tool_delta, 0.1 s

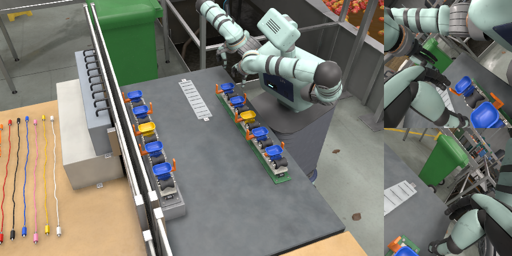R 125 862 1382, -2 100 2, -32 -2 95, 53, tips 13 6 104, 18 72 105, 4 72 105. L 192 862 1238, -3 99 12, 34 12 -93, 61, tips 13 -2 105, 18 -76 105, 4 -76 105. Base. Camera 1904, -1 68 73, 100 2 0

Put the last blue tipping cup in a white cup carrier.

done
